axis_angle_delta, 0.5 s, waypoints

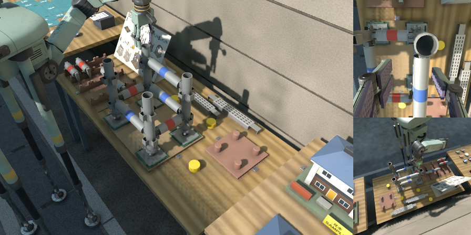R 553 -324 1099, 1 1 -100, 95 -32 0, 59. Base. Camera -365 -1079 1770, 61 39 -69, 54 -84 0

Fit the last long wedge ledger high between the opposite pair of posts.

position: 1.1 10.7 -3.1; rotation: 0.82 0.57 0.08 0.5
base: 0.0 0.0 0.0
